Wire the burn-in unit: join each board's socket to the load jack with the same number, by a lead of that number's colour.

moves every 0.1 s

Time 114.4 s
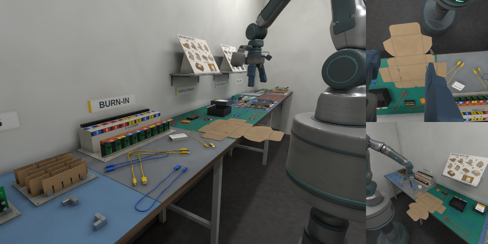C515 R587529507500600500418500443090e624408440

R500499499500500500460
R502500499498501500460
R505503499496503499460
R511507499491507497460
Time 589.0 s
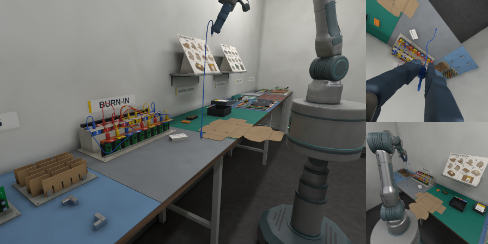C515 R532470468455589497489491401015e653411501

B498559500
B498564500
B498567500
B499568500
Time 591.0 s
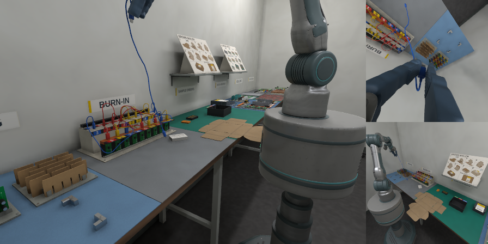C515 R464470400455589497489491401015e587411432

B517524500
B508510500
hold
hold
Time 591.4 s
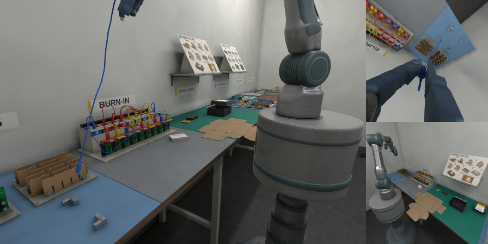C515 R461469399455589497489491401015e581410430

hold
hold
hold
hold
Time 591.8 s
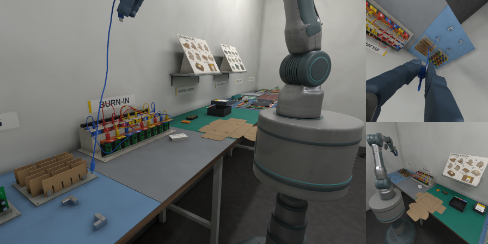C515 R460470399455589497489491401015e580411430

hold
R502499500
hold
R501499500
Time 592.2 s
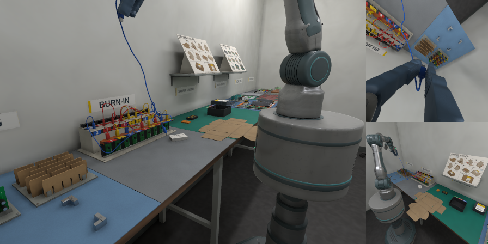C515 R460470399455589497489491401015e580411430

hold
hold
hold
hold
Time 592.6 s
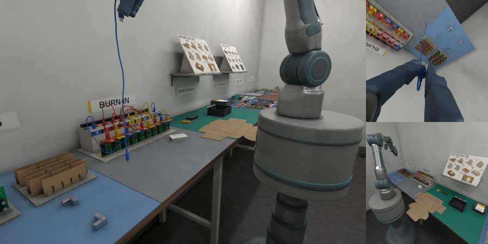C515 R460470399455589497489491401015e580411430

hold
hold
hold
hold
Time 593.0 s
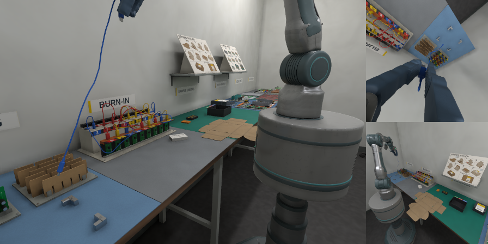C515 R460470399455589497489491401015e580411430

hold
hold
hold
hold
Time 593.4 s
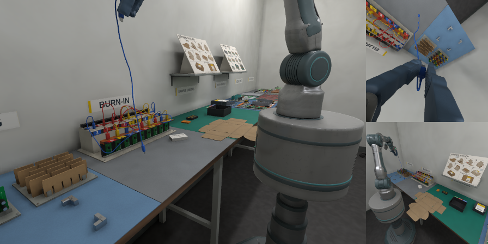C515 R460470399455589497489491401015e580411430

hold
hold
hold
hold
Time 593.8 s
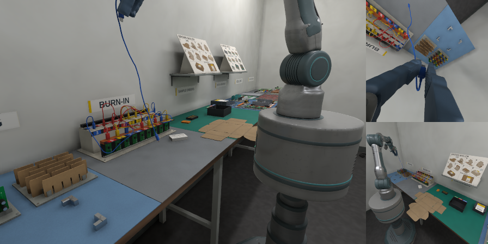C515 R460470399455589497489491401015e580411430

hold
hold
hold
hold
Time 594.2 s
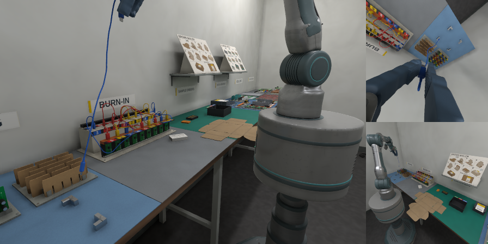C515 R460470399455589497489491401015e580411430

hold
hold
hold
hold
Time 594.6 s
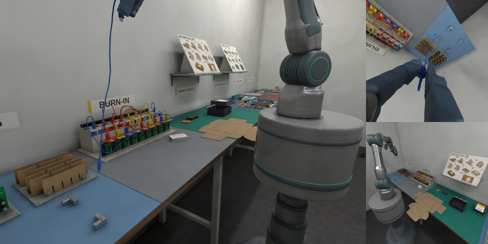C515 R460470399455589497489491401015e580411430

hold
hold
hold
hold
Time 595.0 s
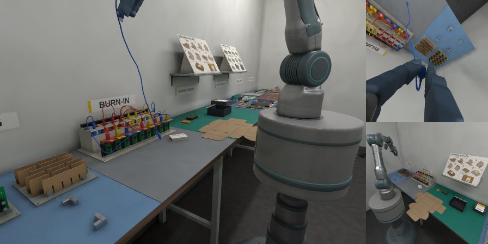C515 R460470399455589497489491401015e580411430

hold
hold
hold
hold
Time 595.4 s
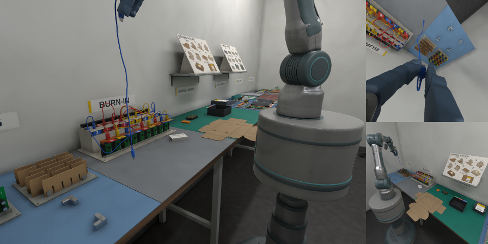C515 R460470399455589497489491401015e580411430

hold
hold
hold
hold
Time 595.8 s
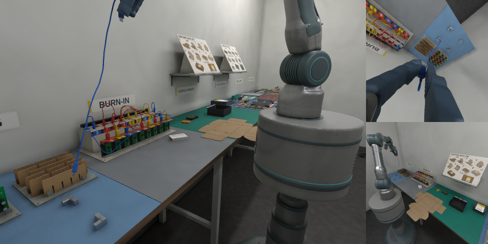C515 R460470399455589497489491401015e580411430

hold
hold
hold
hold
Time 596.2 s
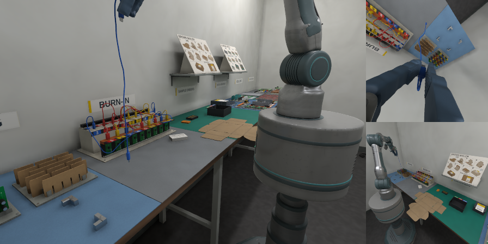C515 R460470399455589497489491401015e580411430

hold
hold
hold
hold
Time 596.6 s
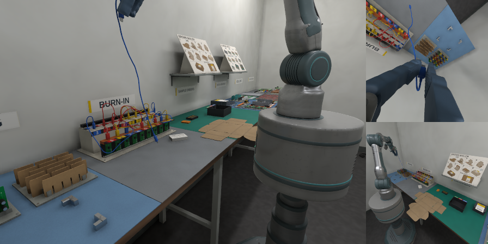C515 R460470399455589497489491401015e580411430

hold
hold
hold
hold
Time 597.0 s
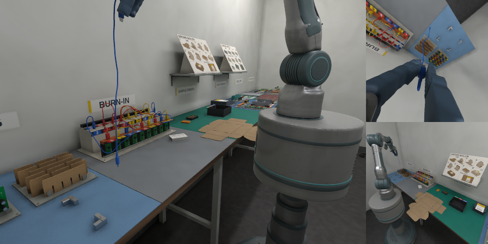C515 R460470399455589497489491401015e580411430

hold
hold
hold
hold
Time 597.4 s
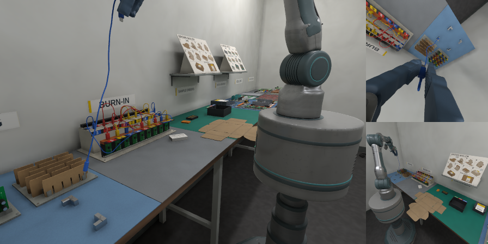C515 R460470399455589497489491401015e580411430

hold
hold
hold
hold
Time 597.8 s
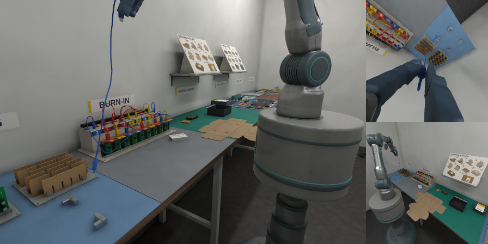C515 R460470399455589497489491401015e580411430

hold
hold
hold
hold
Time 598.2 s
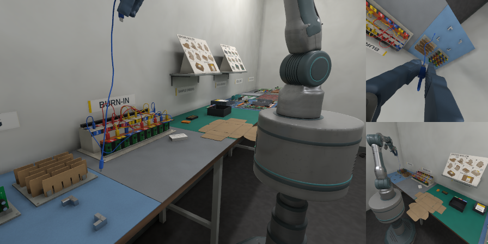C515 R460470399455589497489491401015e580411430

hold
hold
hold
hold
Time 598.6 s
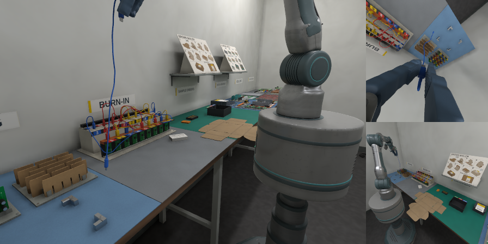C515 R460470399455589497489491401015e580411430

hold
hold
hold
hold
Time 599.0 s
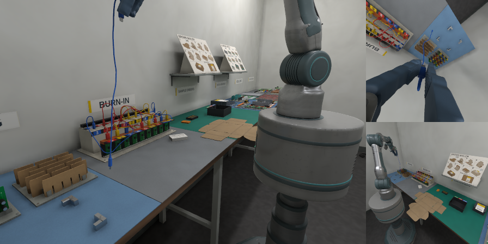C515 R460470399455589497489491401015e580411430

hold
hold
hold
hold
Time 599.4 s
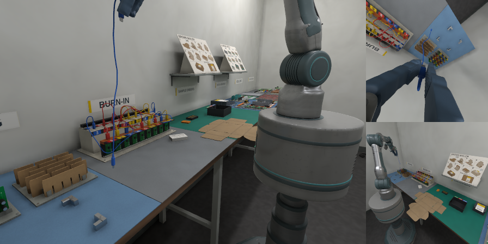C515 R460470399455589497489491401015e580411430

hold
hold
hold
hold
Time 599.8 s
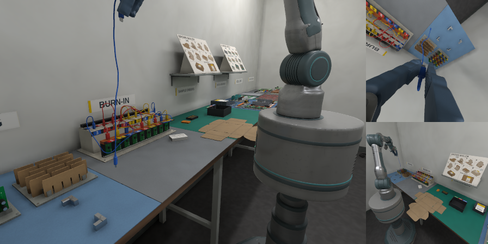C515 R460470399455589497489491401015e580411430

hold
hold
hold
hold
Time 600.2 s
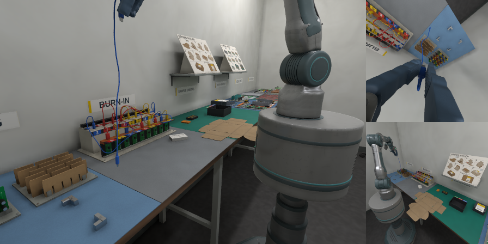C515 R460470399455589497489491401015e580411430

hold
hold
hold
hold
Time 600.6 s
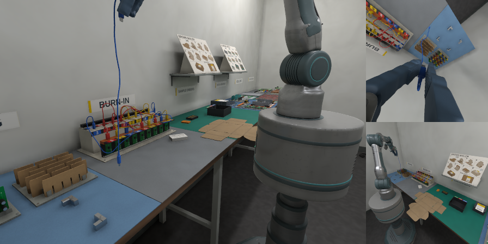C515 R460470399455589497489491401015e580411430

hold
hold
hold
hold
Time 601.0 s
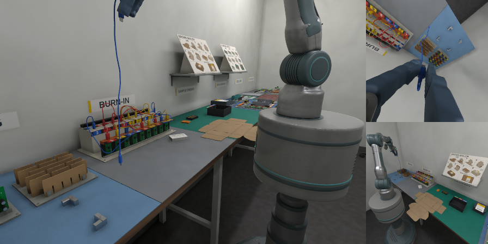C515 R460470399455589497489491401015e580411430

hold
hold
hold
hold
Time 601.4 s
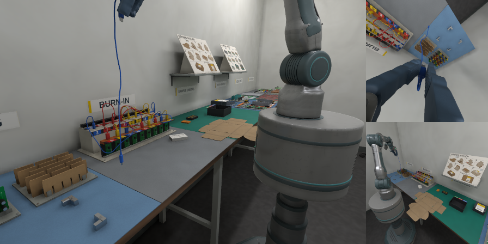C515 R460470399455589497489491401015e580411430

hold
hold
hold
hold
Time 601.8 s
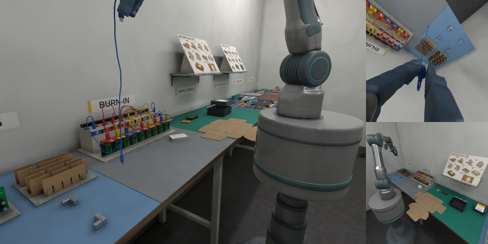C515 R460470399455589497489491401015e580411430

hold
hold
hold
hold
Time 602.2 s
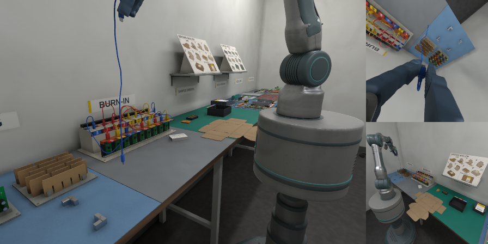C515 R460470399455589497489491401015e580411430

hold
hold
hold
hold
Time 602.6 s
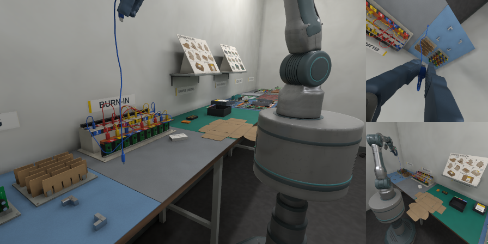C515 R460470399455589497489491401015e580411430

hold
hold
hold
R504502502
R507507504
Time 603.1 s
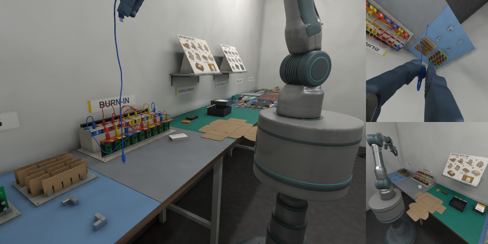C515 R460471399455589497489491401015e580411430

R512515507500501499500
R516523510501501498500
R519532513501501498500
R522538515500502498500
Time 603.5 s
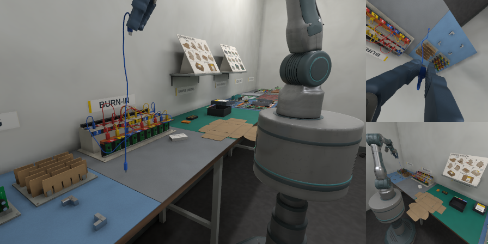C515 R465481403457590498488492401015e584409431

R524542518500503498500
R522544522501503498500
R519546526501504499500
R515549529500506499500
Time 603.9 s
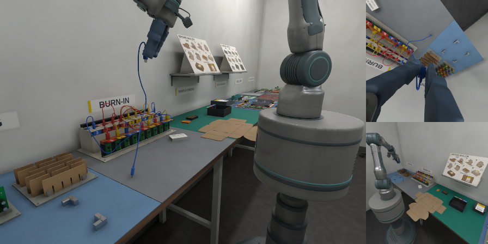C515 R474500412458591500483493402015e587408434

R510549534500506499500
R504549538500507499500
R497548541500507500500
R491547544500507500500
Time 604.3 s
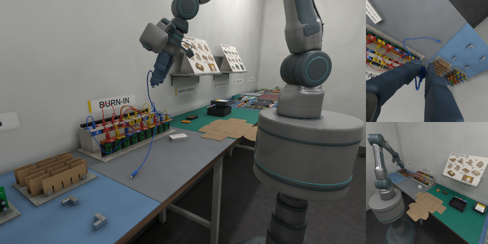C515 R475521427460591504473492404015e579410436

R485545547501506500500
R480543549501506500500
R475541549501506500500
R471539549500506500500
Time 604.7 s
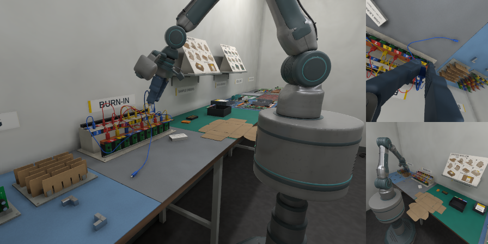C515 R466541447461592507465493407015e562418441

R466536549500506501500
R463533548501505501500
R464531543501504501500
R467530537501504502500
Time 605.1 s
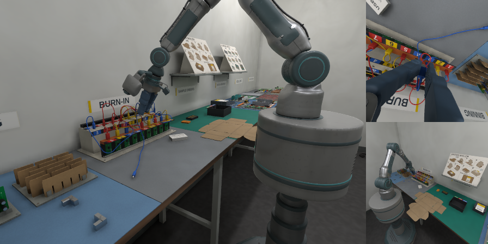C515 R451556467462592510458493410015e544432451

R473526528
R480521520
R489516511501501501500
R495513505
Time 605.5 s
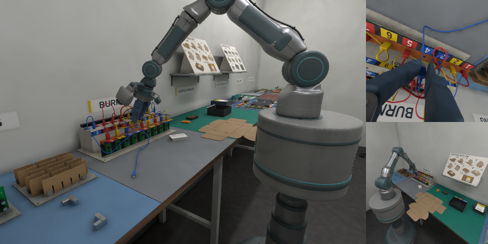C515 R442567476462592512455493411015e535442456

R499509501
R501507500
R501504500
R501502500
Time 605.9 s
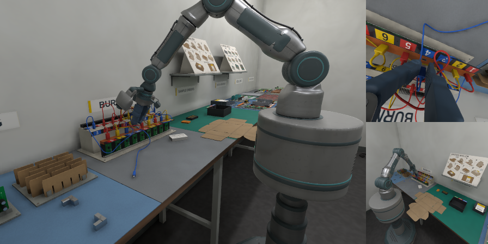C515 R441571476461591512455493411015e533445456

hold
hold
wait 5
R502499499
R504500498
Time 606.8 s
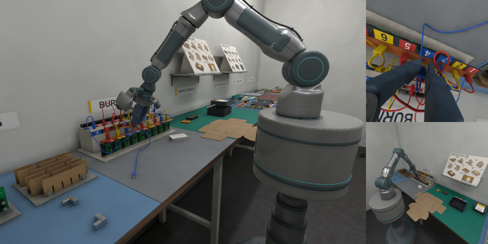C515 R441571476461591512455493411015e533445456

R506501497
R506502498499500501500
R504502499
R502503500
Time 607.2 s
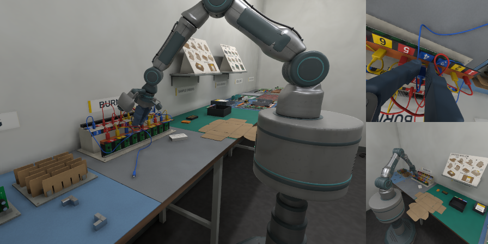C515 R443573475460591511455492411015e533445456

R502503499
R501503500
R499503501
R498503502
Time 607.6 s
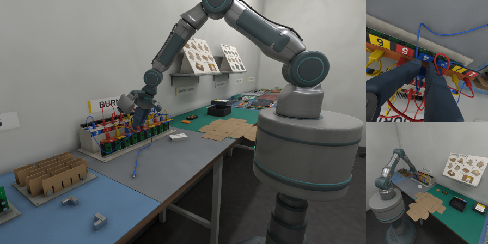C515 R442574475460591512455492411015e532446456

R499503500
R500502498
R502503499
R504503502
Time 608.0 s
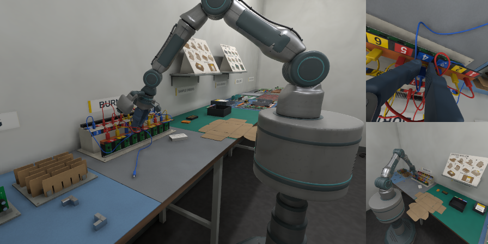C515 R441575475460591512456492411014e532447456

R504503503
R503504501
R503505500
R503507500
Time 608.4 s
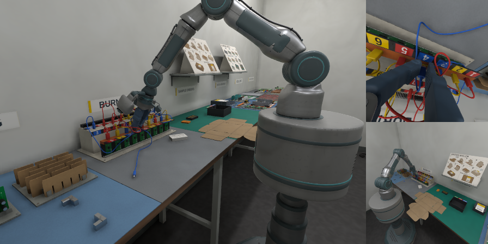C515 R442575475459591512456492411014e532447456

hold
hold
R503500500
R502494500
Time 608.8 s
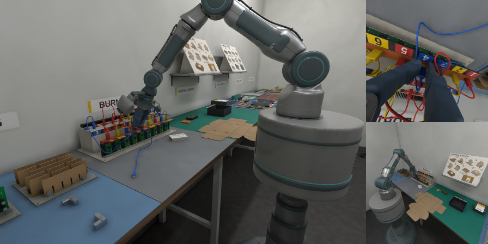C515 R442575475460591512455492411014e532447456

R502491500
R503490501
R503492501
R502495501
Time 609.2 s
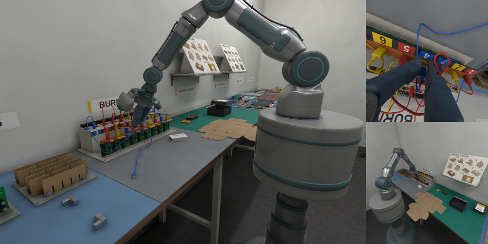C515 R442572476461591511455492411014e533445456

R501496500
hold
R502498500
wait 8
R501498499
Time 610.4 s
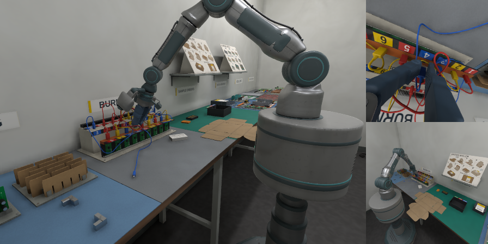C515 R442572475461591511455492411014e533445456

hold
hold
hold
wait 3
R499500504501500500500
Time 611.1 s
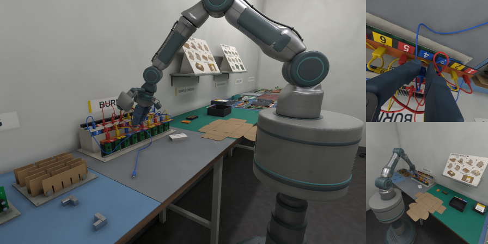C515 R442572475461591512455492411014e533445456

R497502507
R498505505
R501506502
R501504500
